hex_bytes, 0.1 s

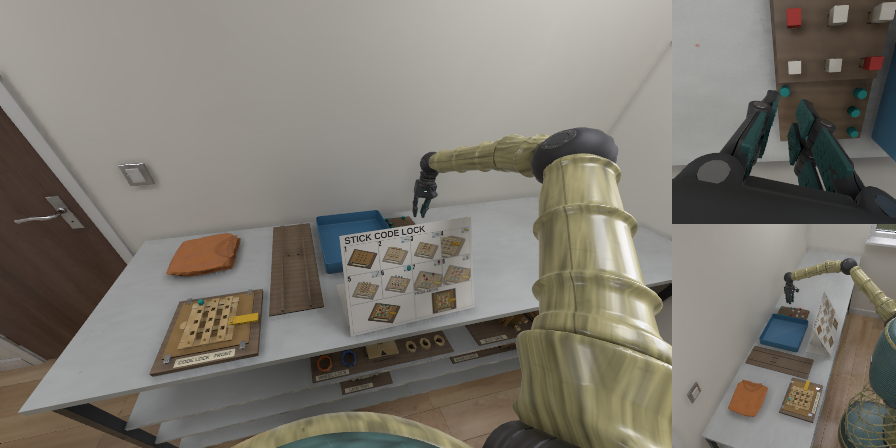R 381 569 863, 0 100 0, -99 0 15, 22. Base. Camera 1501, 0 60 80, 100 0 0

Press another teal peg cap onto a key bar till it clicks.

7F67F2842800800800CCB800800800
